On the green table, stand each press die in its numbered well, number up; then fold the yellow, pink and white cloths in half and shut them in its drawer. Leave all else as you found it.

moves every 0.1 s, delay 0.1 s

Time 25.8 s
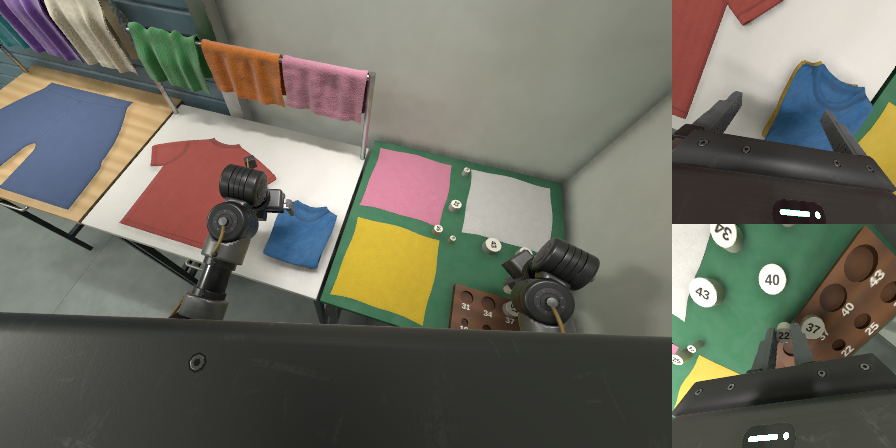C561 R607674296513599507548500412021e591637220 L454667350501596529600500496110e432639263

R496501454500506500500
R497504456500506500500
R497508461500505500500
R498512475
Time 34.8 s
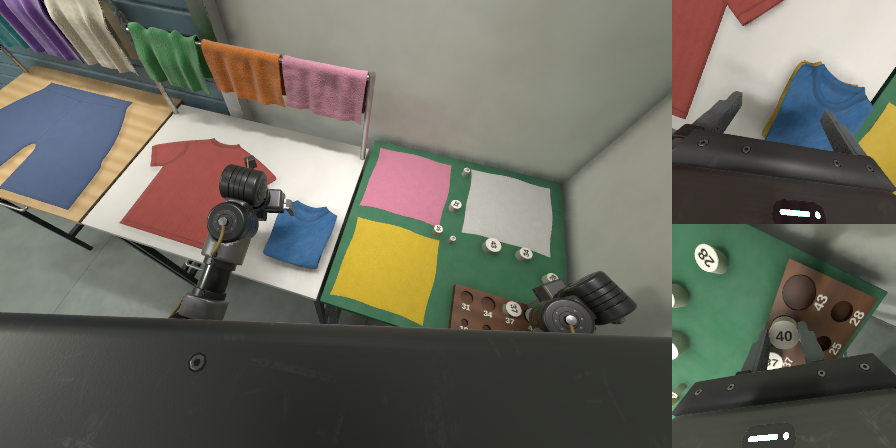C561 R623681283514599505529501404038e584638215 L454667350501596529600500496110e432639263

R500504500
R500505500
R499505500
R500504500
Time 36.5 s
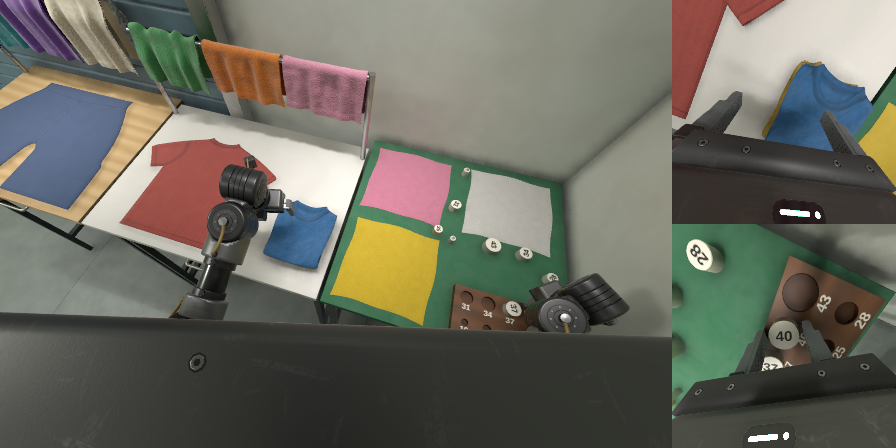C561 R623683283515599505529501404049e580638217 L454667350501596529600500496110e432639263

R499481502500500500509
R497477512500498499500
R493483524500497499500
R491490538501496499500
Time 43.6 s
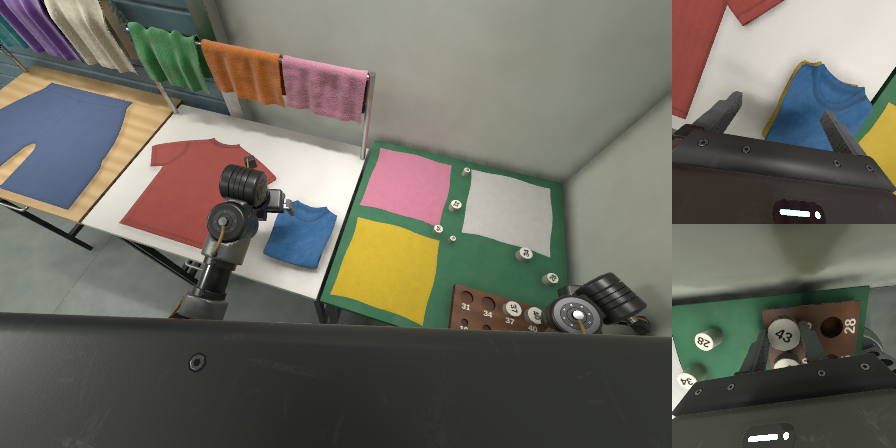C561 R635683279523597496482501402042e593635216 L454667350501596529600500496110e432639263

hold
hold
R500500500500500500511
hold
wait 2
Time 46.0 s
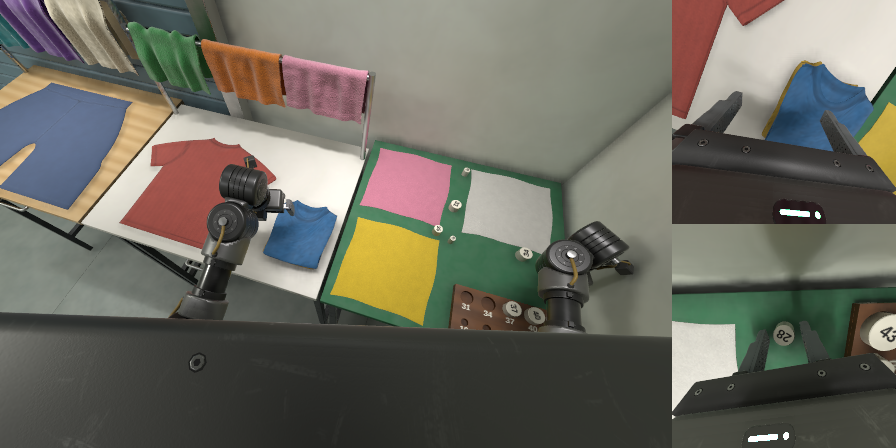C561 R643686308522597498488500401044e594636246 L454667350501596529600500496110e432639263

R500500499500499500496
hold
R500500499500500500496
R500499500500500500496
hold
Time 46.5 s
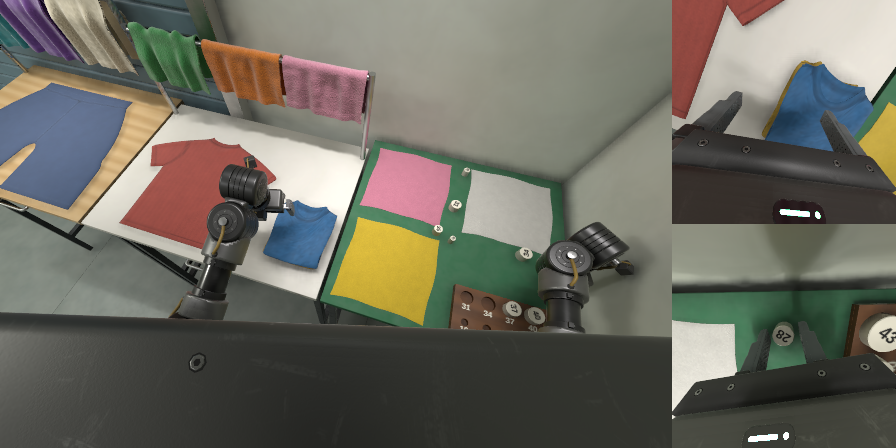C561 R643686307522597498489500401040e594636246 L454667350501596529600500496110e432639263

R500500500500500500496
hold
R499500500500500500496
hold
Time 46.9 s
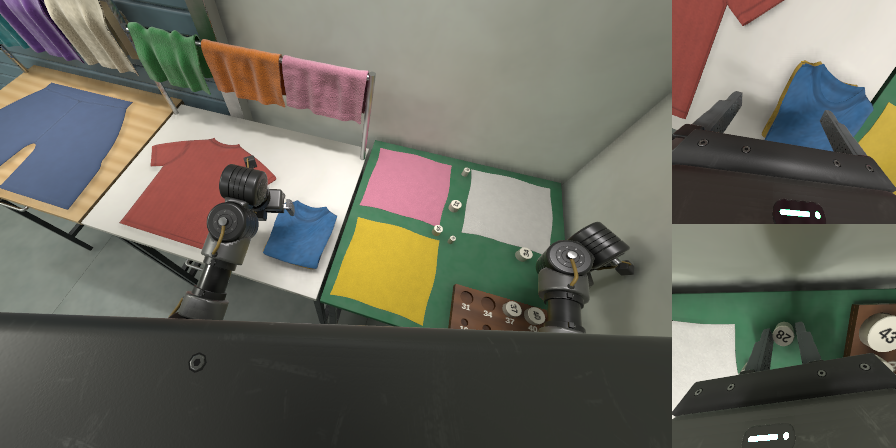C561 R643686307522597498489500401032e594636246 L454667350501596529600500496110e432639263

R500500500500500500496
hold
R500500500500500500496
hold
R500500500500500500496
R500500500500500500505
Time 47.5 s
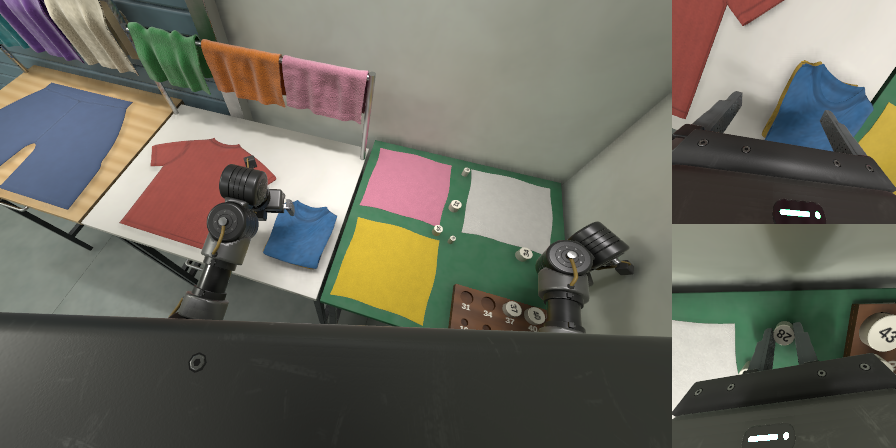C561 R643686307522597498489500401027e594636246 L454667350501596529600500496110e432639263

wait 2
R500490500
R500480499
R500471495
R497470489500501500500
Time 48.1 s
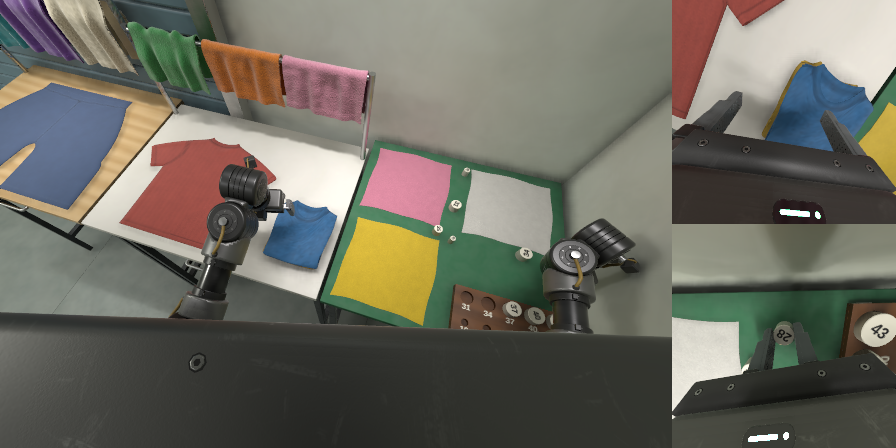C561 R643681307523597498489500401027e597635244 L454667350501596529600500496110e432639263

R494478477500502500500e522491472
R490489465
R488498457500502500500
R487500455500503500500
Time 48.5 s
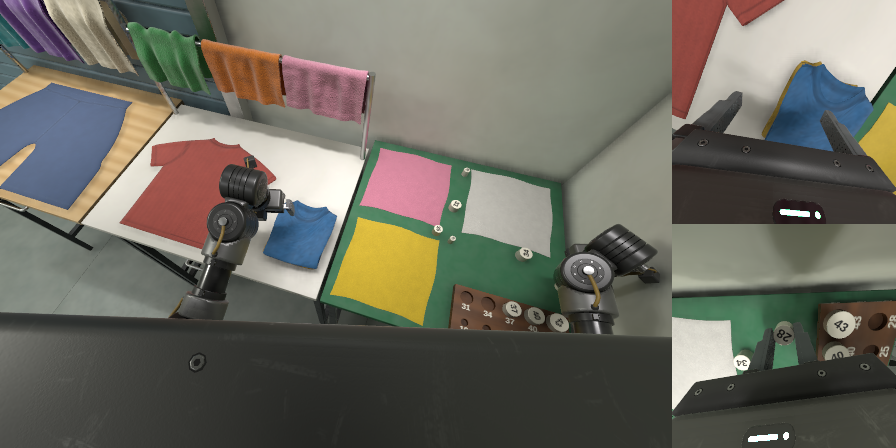C561 R640674297523597498488500401027e605632234 L454667350501596529600500496110e432639263

R487500455499503500500
R487500454499502500500
R487500455499502500500
R487501455500503500500
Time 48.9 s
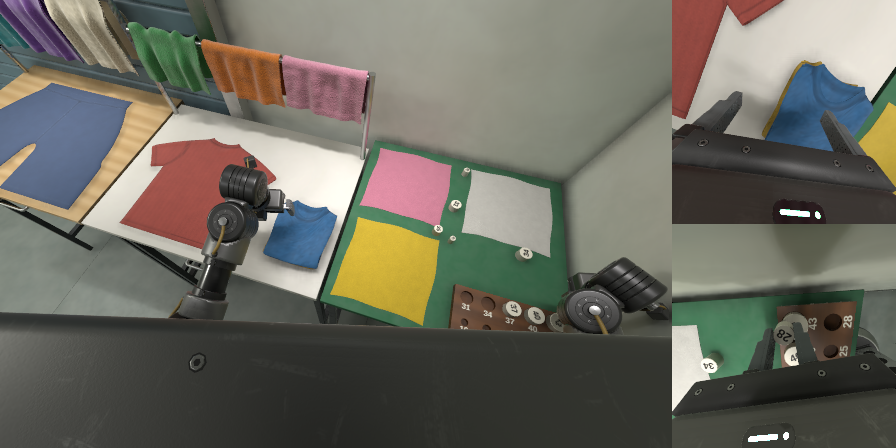C561 R636674280523597497484500401027e604631216 L454667350501596529600500496110e432639263

R488503458
R490507463500502500500
R493513476e482501483
R497515489e485505496
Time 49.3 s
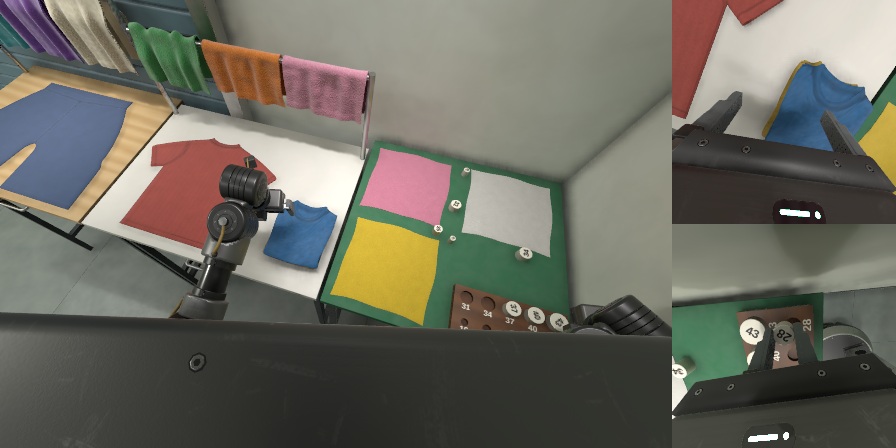C561 R631676265523597496481501402027e598629201 L454667350501596529600500496110e432639263

R499512498e491505502
R500505500e496502502
Re500500501
hold
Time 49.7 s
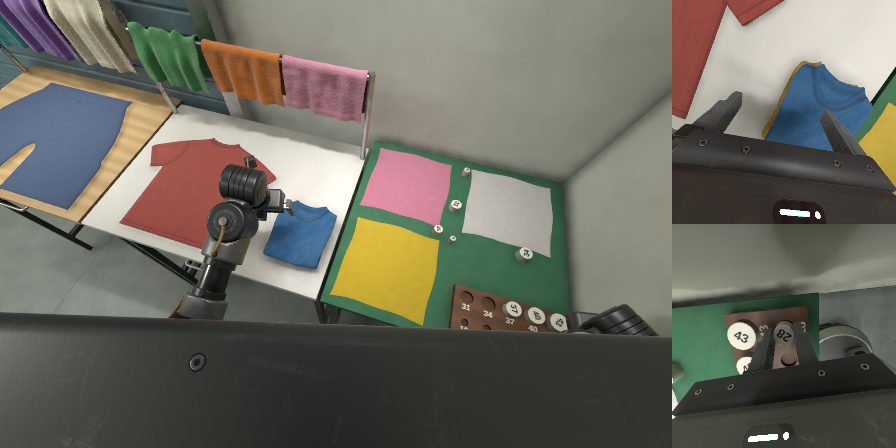C561 R631679263523597496481500402027e593630200 L454667350501596529600500496110e432639263

hold
R499501500
R499503500
R499504500
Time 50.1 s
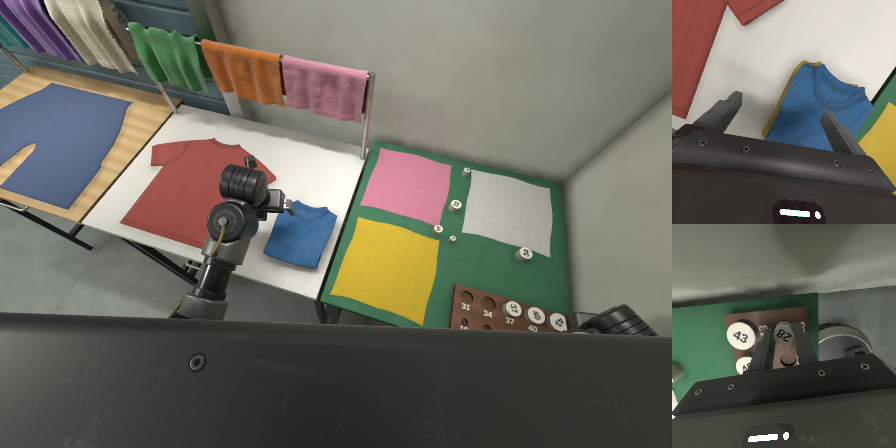C561 R631679263523597496481500402027e593630200 L454667350501596529600500496110e432639263

R499504500
R500504500
R500505500
R500505500
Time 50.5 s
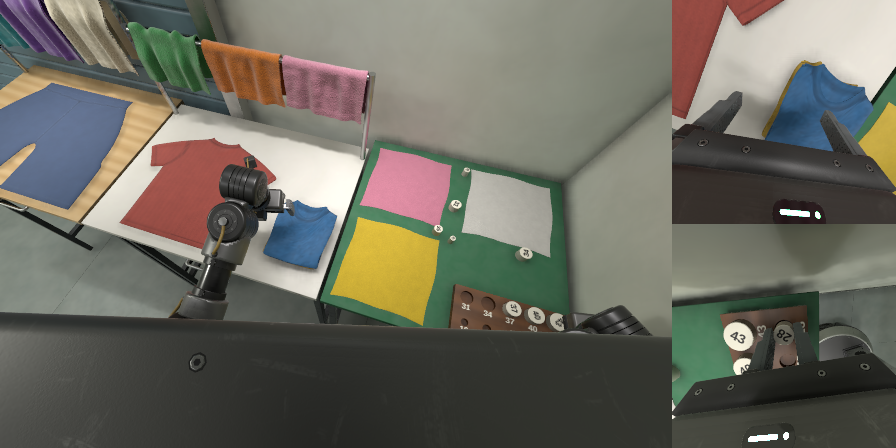C561 R630681263523597496481500402027e592631201 L454667350501596529600500496110e432639263

R500504500
R500503500
R500503500
hold
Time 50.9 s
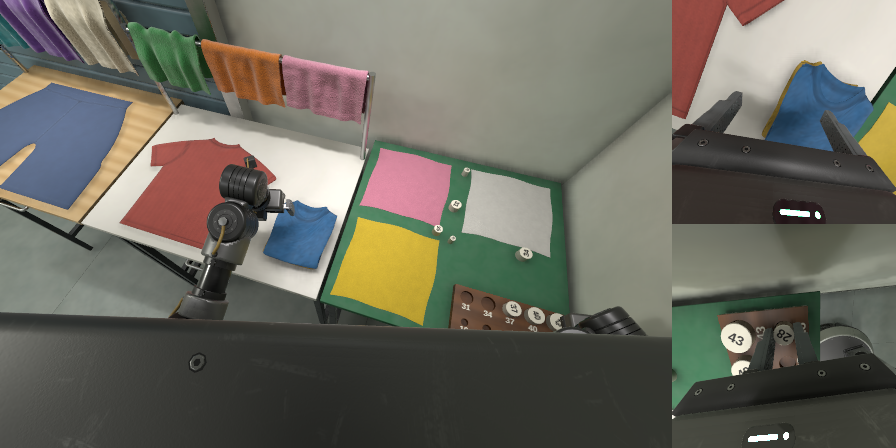C561 R630683263523597496481500402027e589632202 L454667350501596529600500496110e432639263

hold
hold
R500500500500500500511
hold
hold
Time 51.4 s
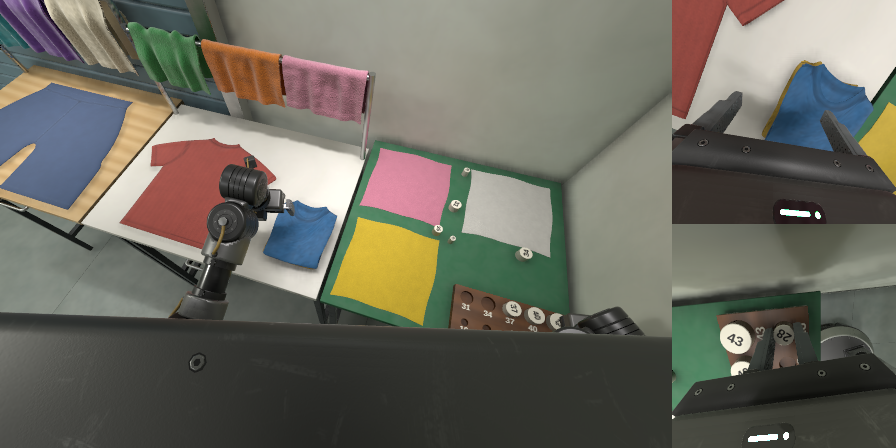C561 R630683263523597496481500402027e589632202 L454667350501596529600500496110e432639263

hold
hold
hold
R500489500
R500480502500500500512
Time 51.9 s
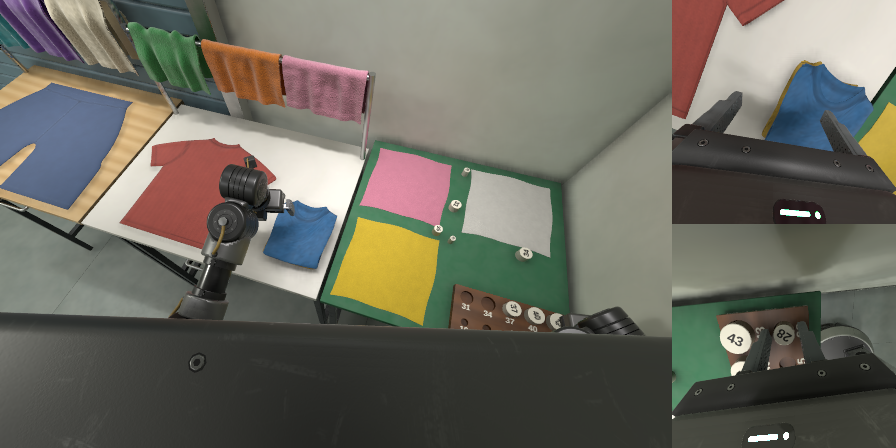C561 R630683263523597496481500402038e589632202 L454667350501596529600500496110e432639263

R501477513500496501500
R501484527499491502500
R501491542500487502500
R501497550499485502500
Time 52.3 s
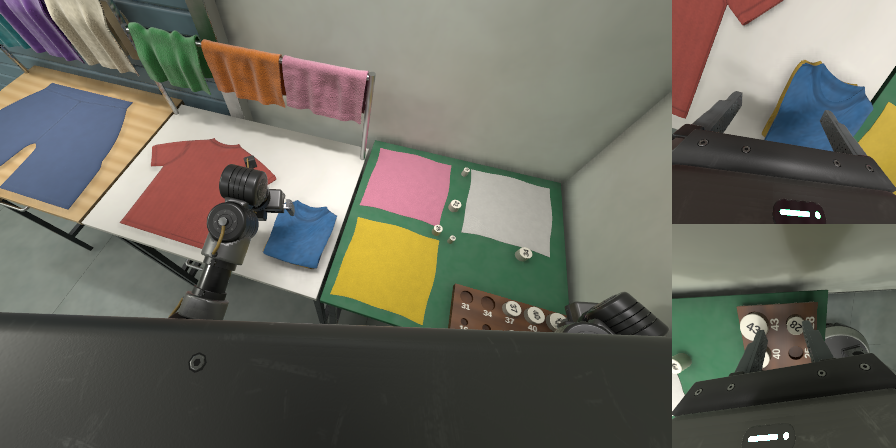C561 R631676270522598497488499401050e598629203 L454667350501596529600500496110e432639263

R500500553500484502500
R500500553500483502500
R500501552500483502500
R500501552500483502500
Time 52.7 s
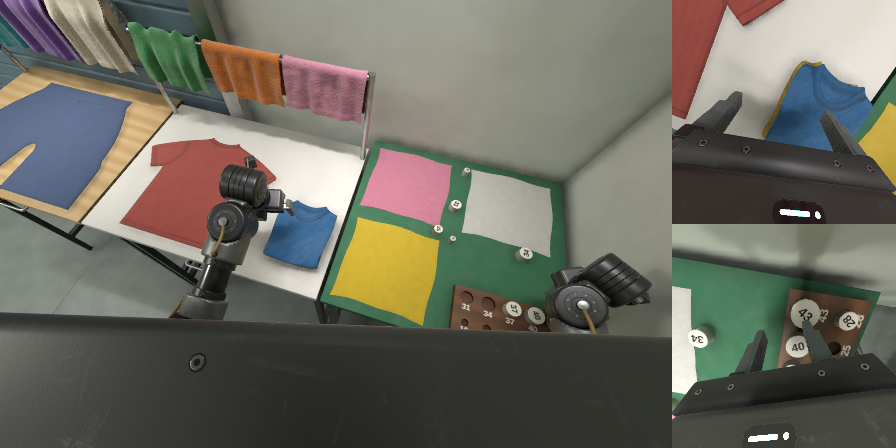C561 R631676290520598501510499400050e599633219 L454667350501596529600500496110e432639263

R500502552500484502500
R500501552500484502500
R500501552500484502500
R500502550500484502500
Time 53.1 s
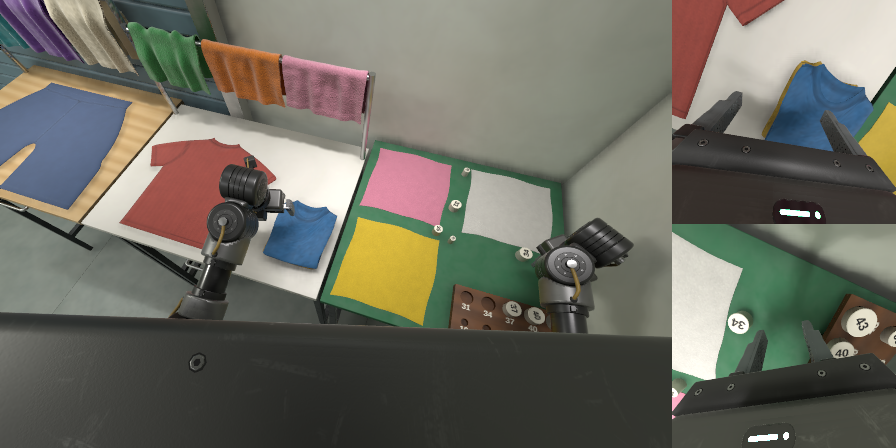C561 R631676310516599504531499405050e596636238 L454667350501596529600500496110e432639263

R500510542501486502500
R500519531501490501500
R500524517
R500523506500498500500
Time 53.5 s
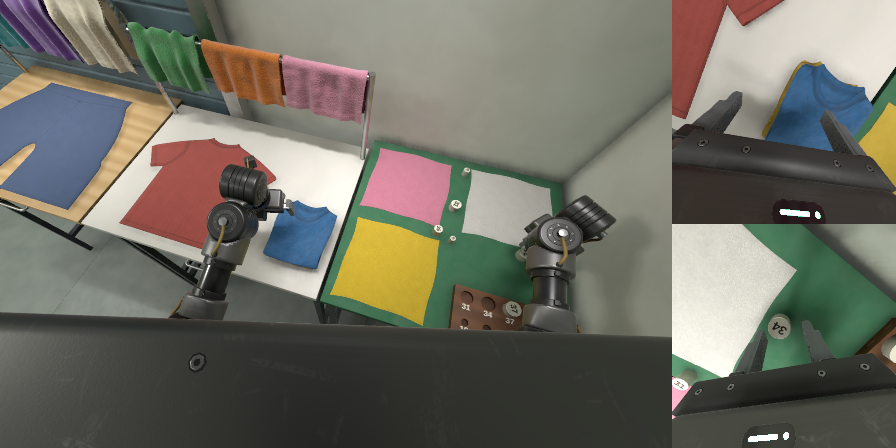C561 R631681325513599507546500411050e590636255 L454667350501596529600500496110e432639263

R500515500
hold
hold
hold
R500500499500500500496
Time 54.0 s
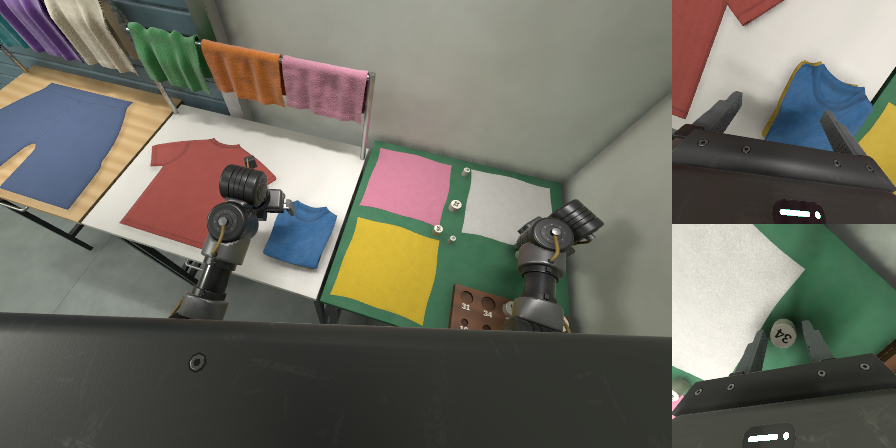C561 R631686326513599507547500412050e585636259 L454667350501596529600500496110e432639263

hold
R500500500500500500496
R500499500500500500496
hold
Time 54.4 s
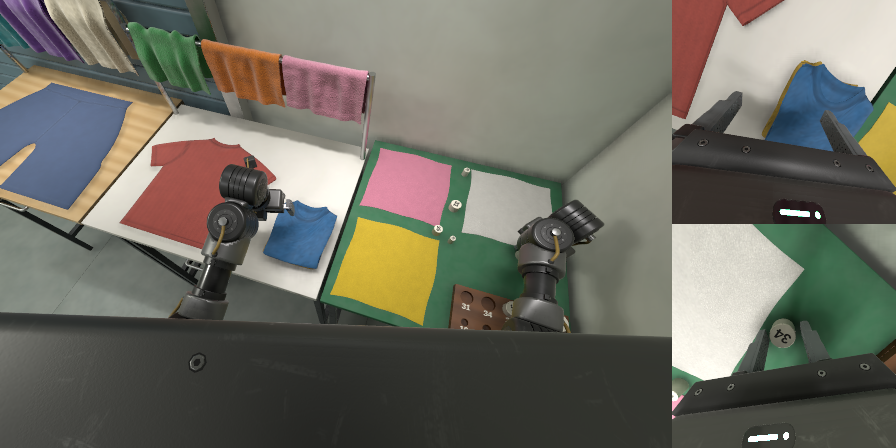C561 R631686325513599507547500412041e585636259 L454667350501596529600500496110e432639263

R500500500500500500496
hold
R500500500500500500496
hold
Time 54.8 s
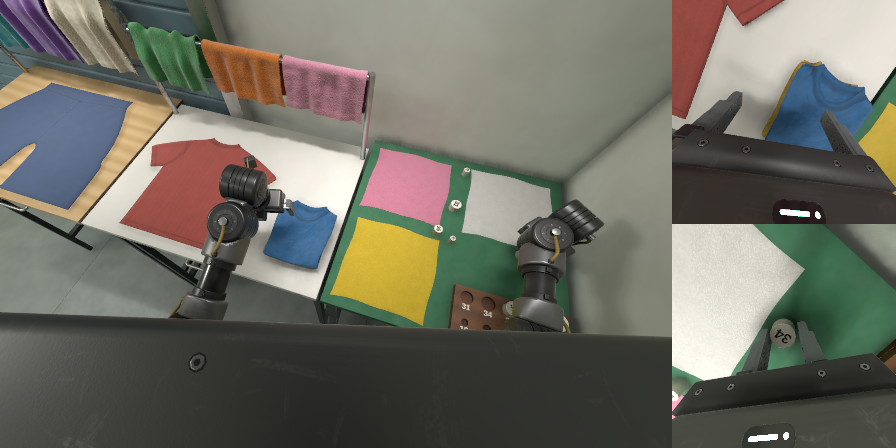C561 R631686325513599507547500412034e585636259 L454667350501596529600500496110e432639263

R500500500500500500496
hold
R500500500500500500496
R500500500500500500505
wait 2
R500489500
R500479499
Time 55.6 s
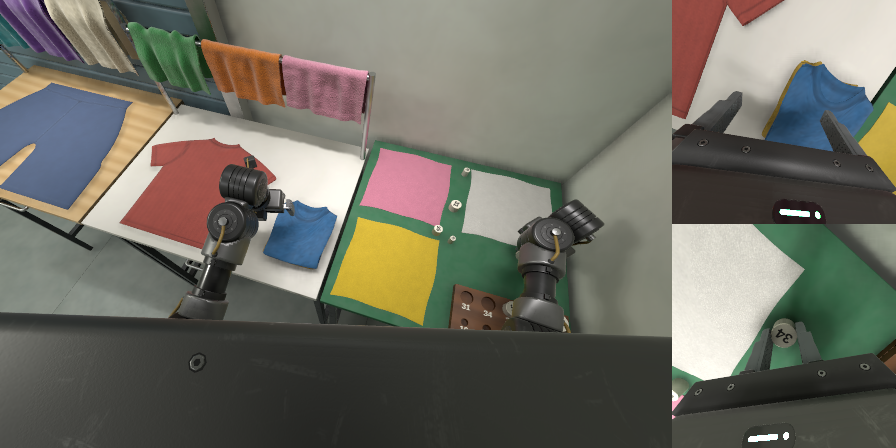C561 R631686325513599507547500412033e585636259 L454667350501596529600500496110e432639263

R497469496
R491469491500501500500
R481478481500502500500
R472490472500503500500
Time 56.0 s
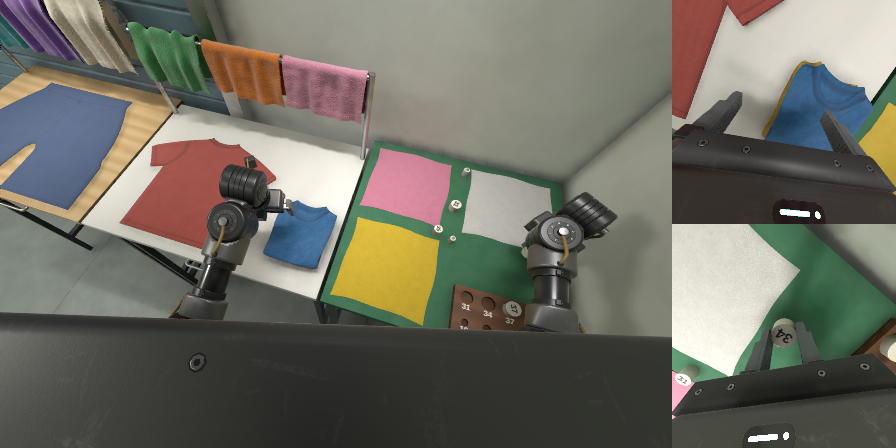C561 R630677324513599507547500412033e592636254 L454667350501596529600500496110e432639263

R466499466500503500500e507503458
R464500465500503500500e508500457
R465500465500503500500e508498459
R465501465500503501500e508496460
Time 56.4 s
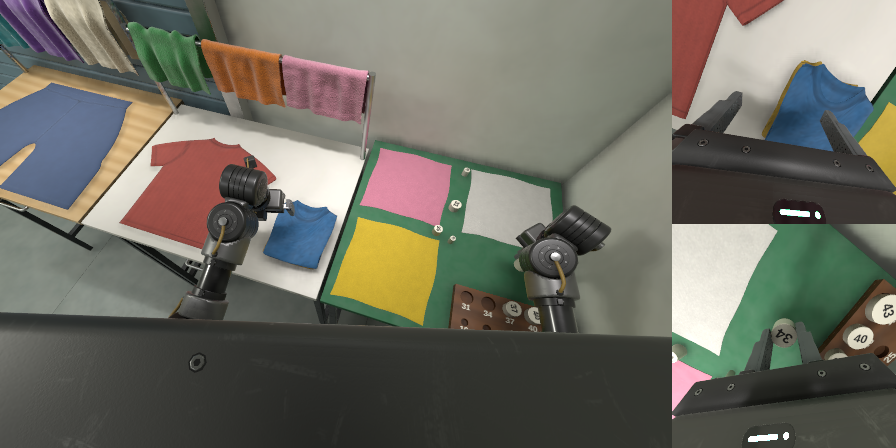C561 R618674313514599507544500410033e596636239 L454667350501596529600500496110e432639263

R465501465500503501500e509495462
R465501465500503500500e509493464
R467504468500503500500e507493467
R471508472
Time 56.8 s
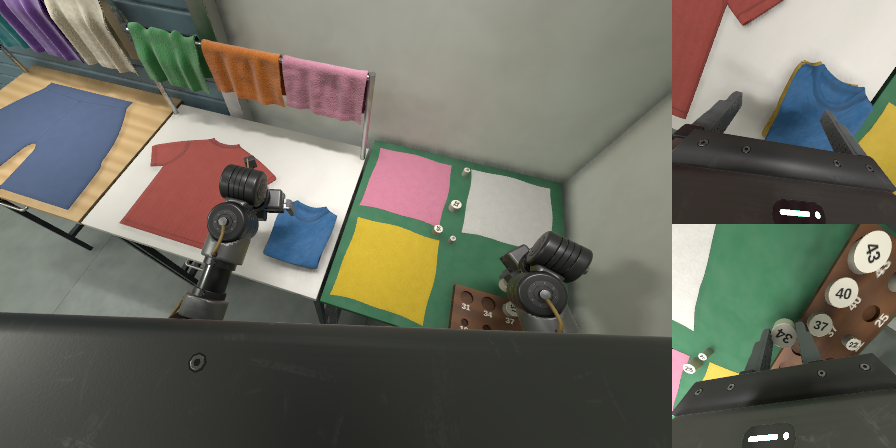C561 R605674299514599506540500408033e599634224 L454667350501596529600500496110e432639263

R481513482
R491515491
R498512498
hold
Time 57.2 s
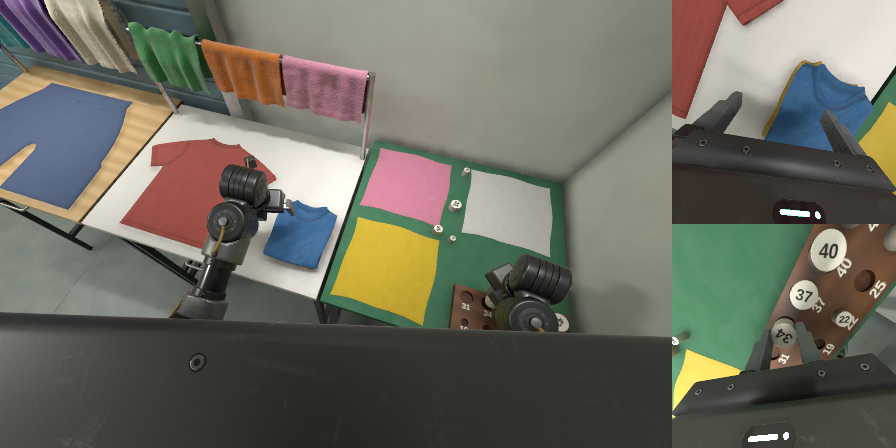C561 R597678292514599506538500408033e598633216 L454667350501596529600500496110e432639263

hold
hold
R500501500
R499503500
R499504500
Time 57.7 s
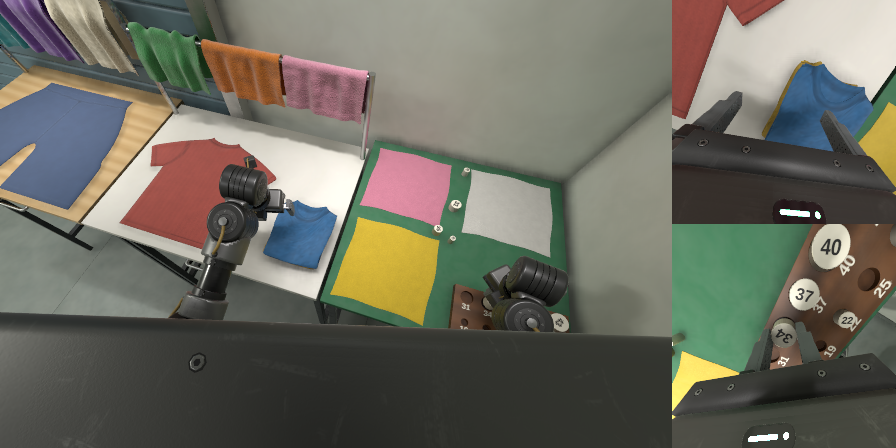C561 R597680291514599506538500408033e597634216 L454667350501596529600500496110e432639263

R500504500
R500504500500501500500
R500504500
R500505500
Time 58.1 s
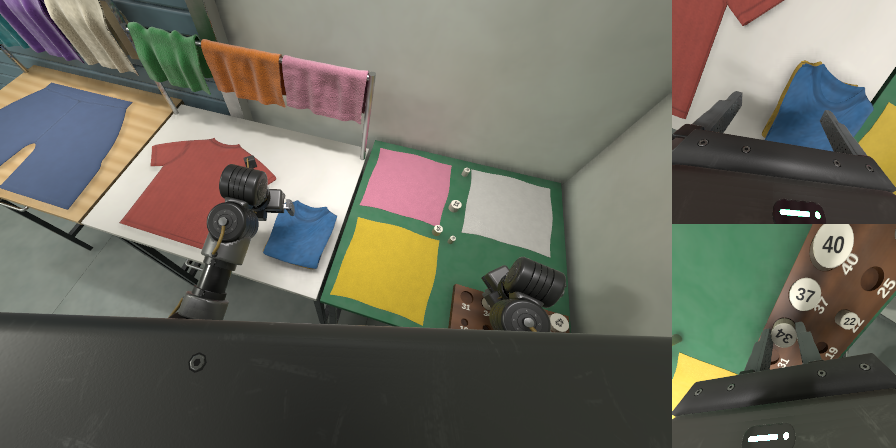C561 R597681291514599506538500408033e595634215 L454667350501596529600500496110e432639263

R500504500
R500504500
R500503500
hold
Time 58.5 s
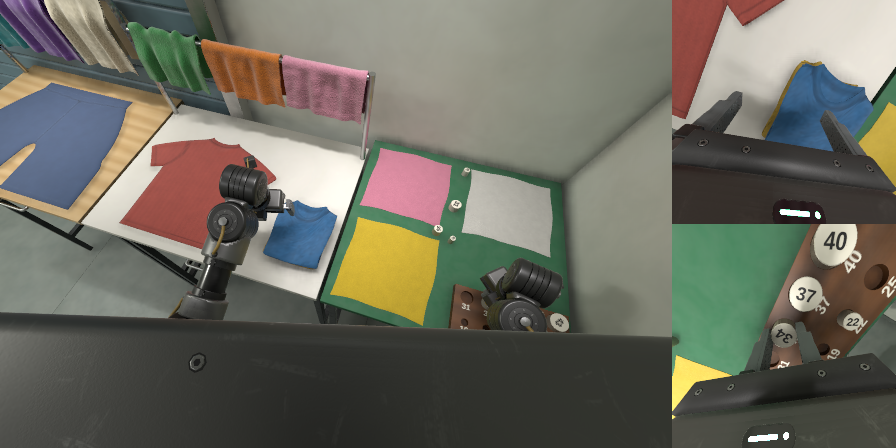C561 R597683291514599506537500407033e594635215 L454667350501596529600500496110e432639263

hold
R500500500500500500511
hold
hold
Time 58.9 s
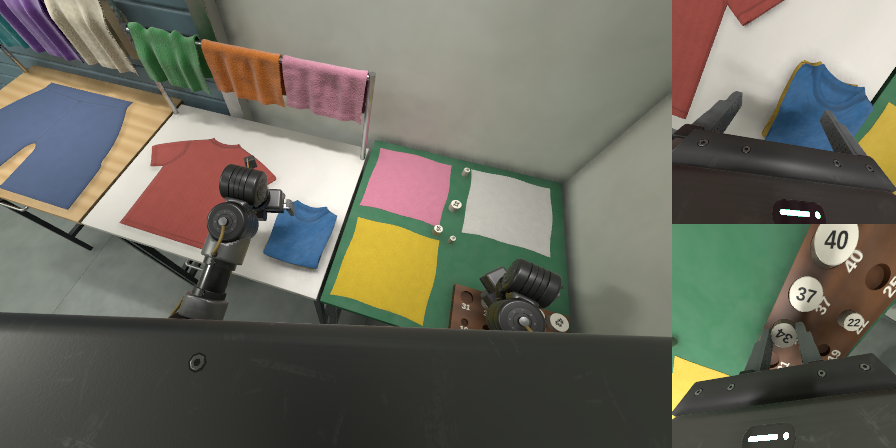C561 R597684291514599506538500407035e593635215 L454667350501596529600500496110e432639263

hold
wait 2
R500490500
R500481500
R500482500e509496499
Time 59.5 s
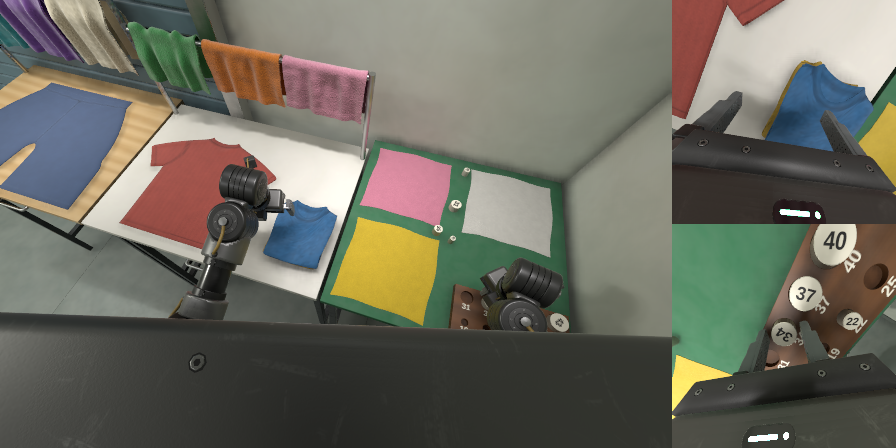C561 R597682291514599506537500407044e594635215 L454667350501596529600500496110e432639263

Re490502495
Re477507493
R499500500500500500496e474507493
R499496504500496500500e478507499
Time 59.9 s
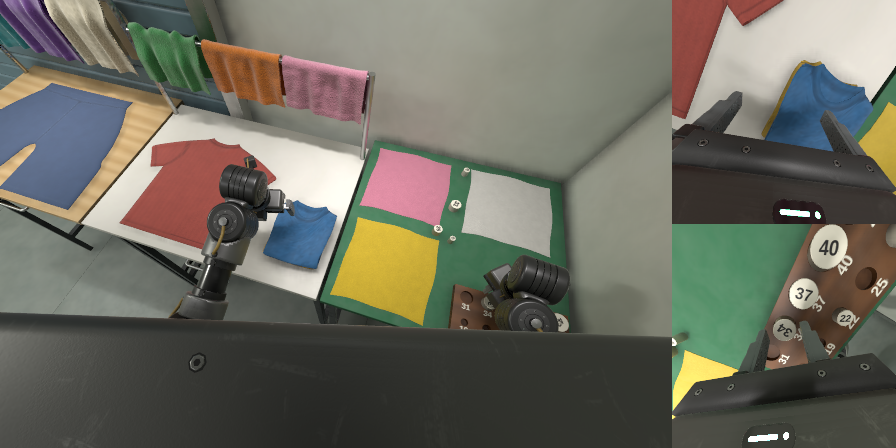C561 R597678291514599506538500407044e593634214 L454667350501596529600500496110e432639263

R497490510500492500496e487505506
R496490517500487500496e494505514
R494494521500485500500e495505518
R493499524500483500496
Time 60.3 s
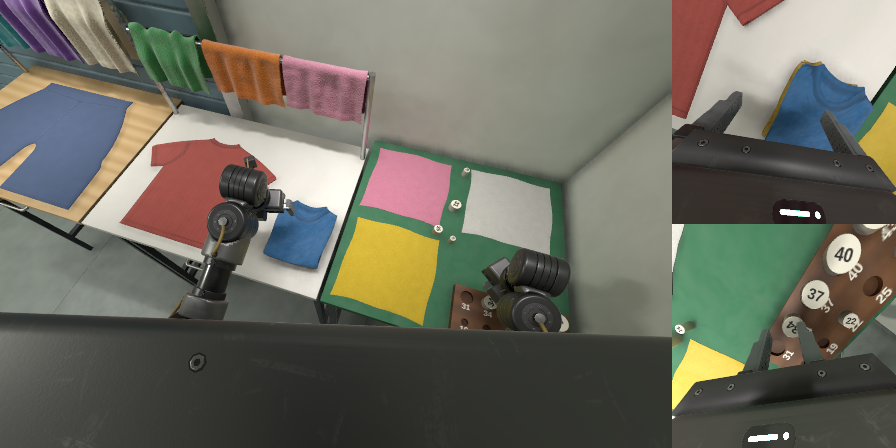C561 R595676296513599507548500412036e587637216 L454667350501596529600500496110e432639263

R492500524500482500500
R492501524500482500500
R493501523500483500500
R493501523500483500500
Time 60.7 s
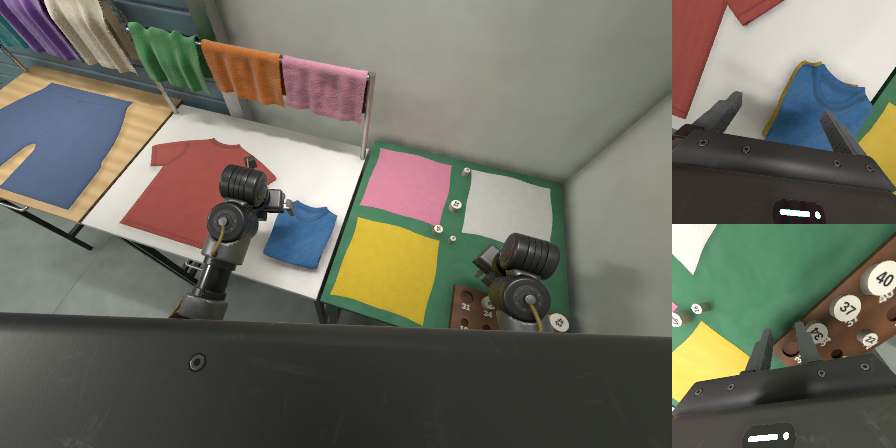C561 R593676305511599510567500426032e584639224 L454667350501596529600500496110e432639263

R492500523500482500500
R492500524500482500500
R492500524501482500500
R492501524500482500500
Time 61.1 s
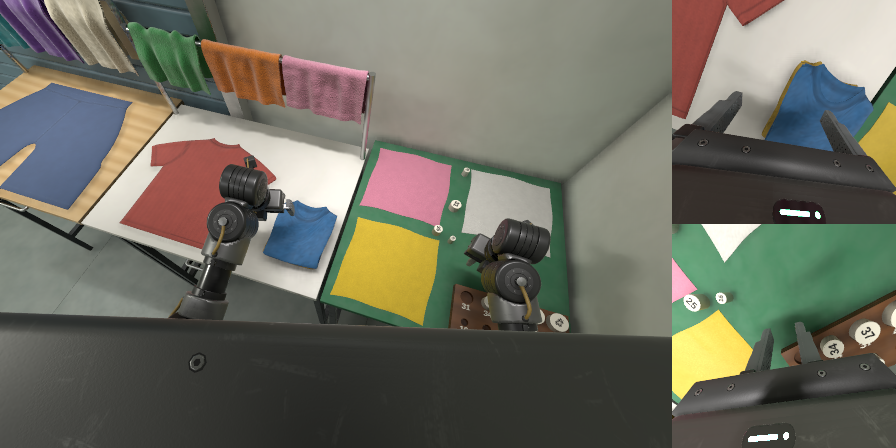C561 R590676314509599512583500444032e580640232 L454667350501596529600500496110e432639263

R493500523500482500500
R493501523500482500500
R493501523501483500500
R492500524501482500500
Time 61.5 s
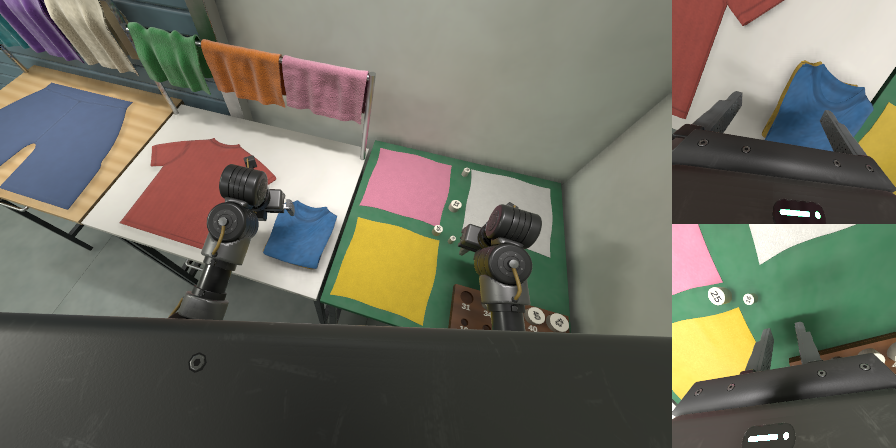C561 R587676323505599514594500465032e575641240 L454667350501596529600500496110e432639263

R492500523500482500500
R492501522500482500500
R493501523500483500500
R493507520500485500500
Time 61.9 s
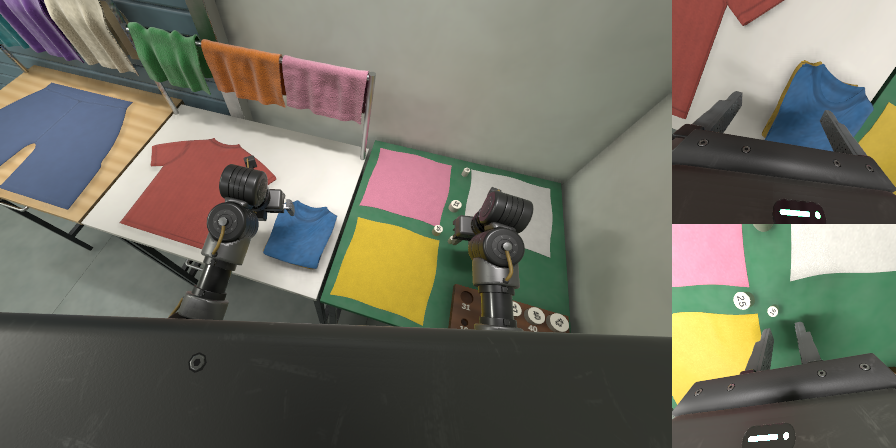C561 R584677332502599515599500488032e570641248 L454667350501596529600500496110e432639263

R495516516500488500500
R497523509500493500500
R499523504
R500516500
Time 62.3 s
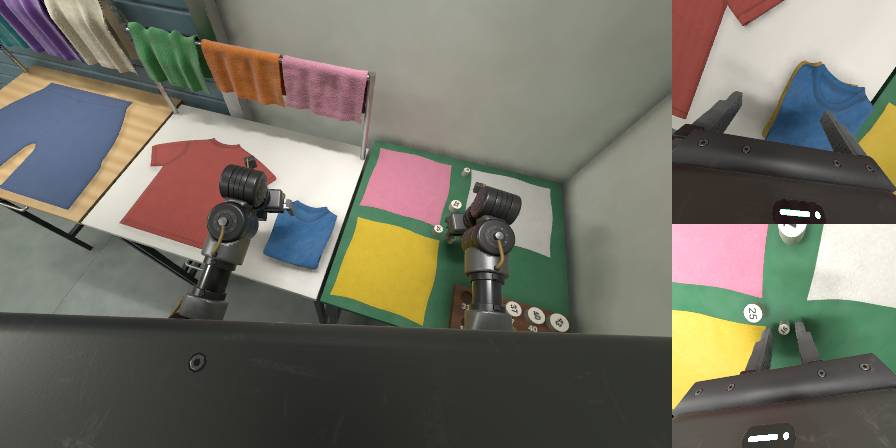C561 R582683337499599515600500502032e566640254 L454667350501596529600500496110e432639263

R500508499
hold
hold
R500500500500500500496
hold
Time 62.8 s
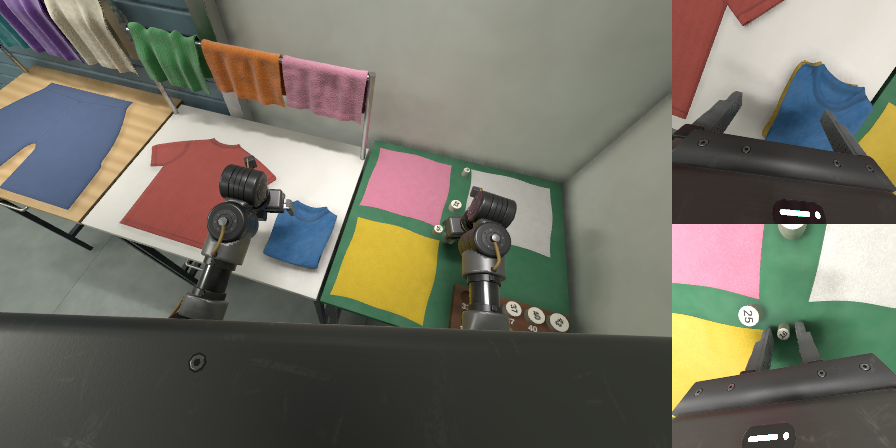C561 R582686337500599515600500502032e565640254 L454667350501596529600500496110e432639263

R500500500500500500496
R500499500500500500496
R500499500500500500496
R500500500500500500496
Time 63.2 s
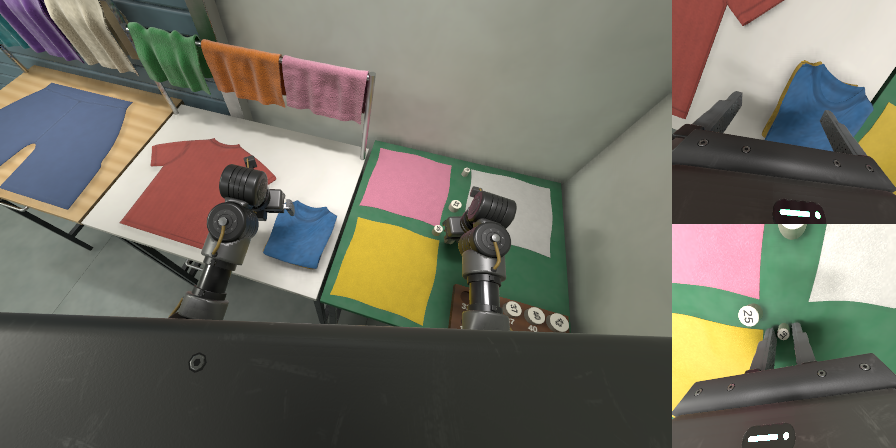C561 R582686337500599515600500502024e565640254 L454667350501596529600500496110e432639263

R500500500500500500496
R500500500500500500496
R500500500500500500496
R500500500500500500496
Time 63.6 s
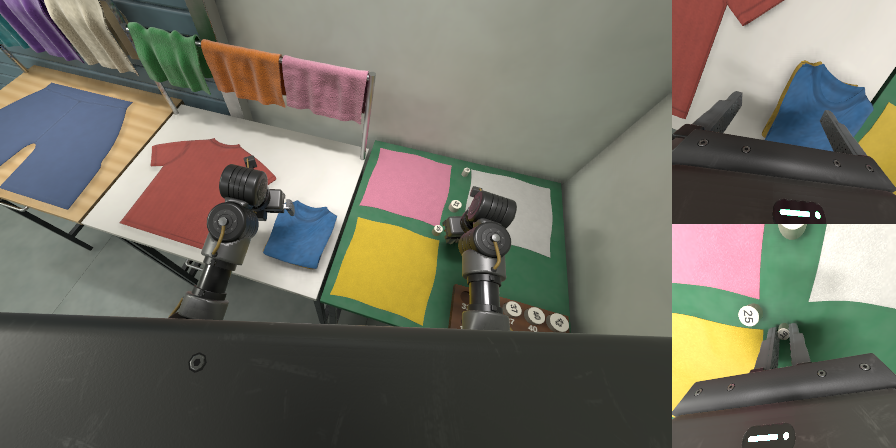C561 R582686337500599515600500502016e565640254 L454667350501596529600500496110e432639263

hold
R500500500500500500496
R500500500500500500505
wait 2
R500491500501503500500
R500483498501508499500
R500480487500513499500
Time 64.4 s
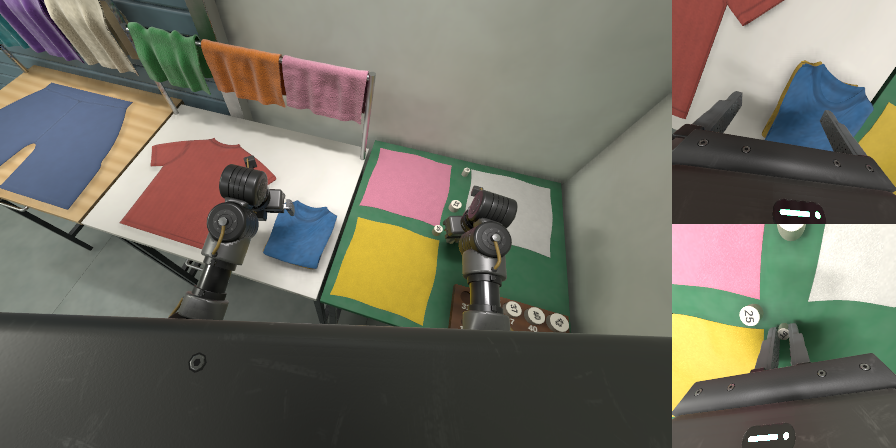C561 R582684337500599516600500500015e565640254 L454667350501596529600500496110e432639263

R499484473500516500500
R498491460500517501500
R497495453500518500500
R497498450499517500500
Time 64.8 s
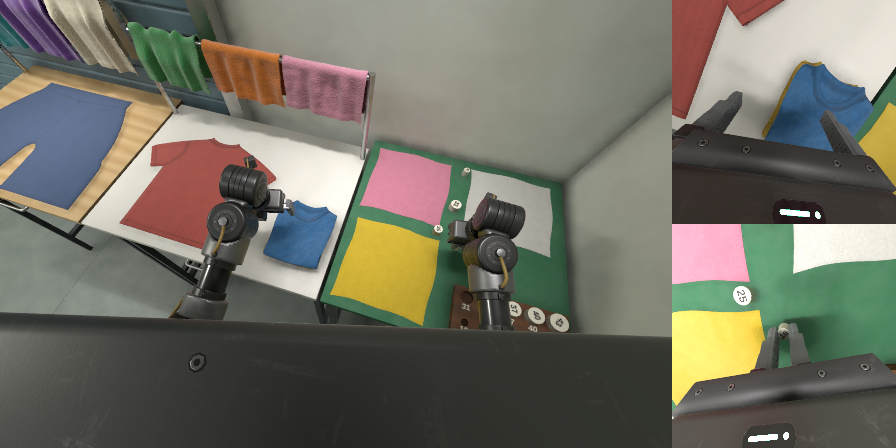C561 R582679326504599516598500479015e570641245 L454667350501596529600500496110e432639263

R497499449500517500500e513498451
R497499449500518501500
R496499449500518500500
R497498450499518500500
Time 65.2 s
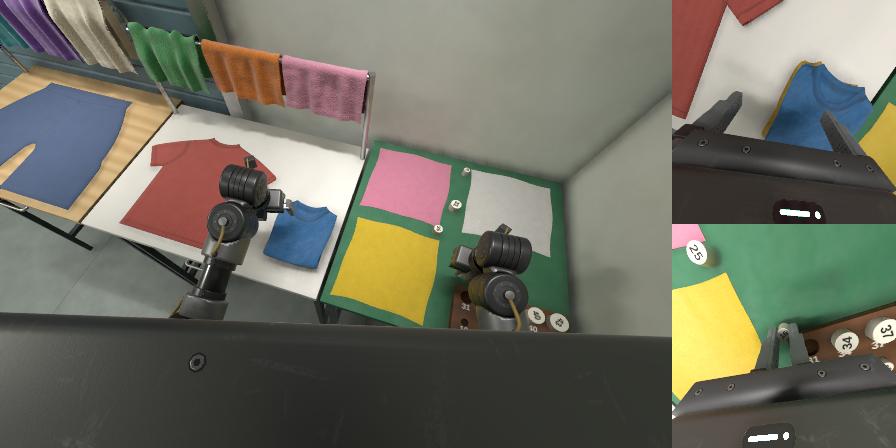C561 R580678307507599514590500456015e576641226 L454667350501596529600500496110e432639263

R497499450499517500500
R497499450500518501500
R497501451500517501500
R498504464500513500500
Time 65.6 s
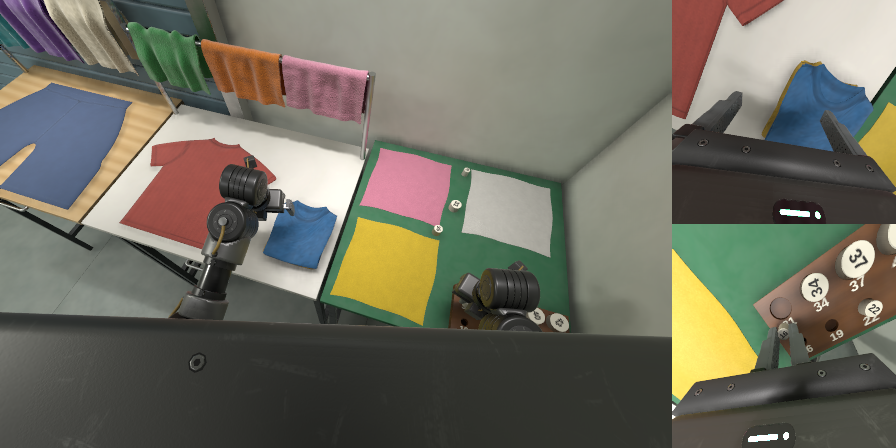C561 R579678288510599512577500437015e584635208 L454667350501596529600500496110e432639263

R499508478500507500500
R500507492500503500500
hold
hold
